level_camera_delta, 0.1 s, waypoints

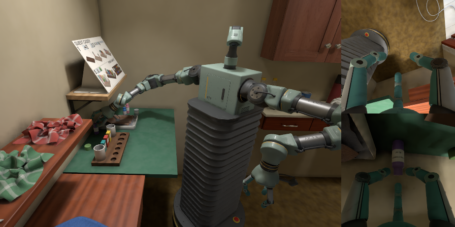R -488 618 1135, -75 64 -17, -12 -39 -91, 40, tips 0 -28 147, 24 14 147, -24 14 147. L 373 607 538, 0 100 0, 8 0 -100, 60, tips 0 38 146, 33 -19 146, -33 -19 146. Base. Camera 1511, 2 43 90, 100 -4 0

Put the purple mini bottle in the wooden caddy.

R494505500500500500499t500500500i500500500m500500500 L501500499500501500499t500500500i500500500m500500500 B500500500
